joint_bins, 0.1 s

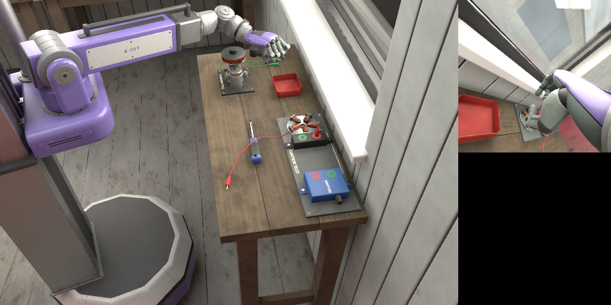R joints -13 83 58 -69 -63 79, 705 -31 146, 26 -46 -85, 62 -59 51, 7, tips 17 29 104, 18 67 105, 6 36 86, -9 31 79, -18 32 70. Torso joints 630. Camera 175 -1084 950, 21 66 -72, 93 -36 -6

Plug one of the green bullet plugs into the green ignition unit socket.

122 130 139 140 117 143 20 128 128 128 128 128 128 128 128 128 128 128 128 128 128 128 128
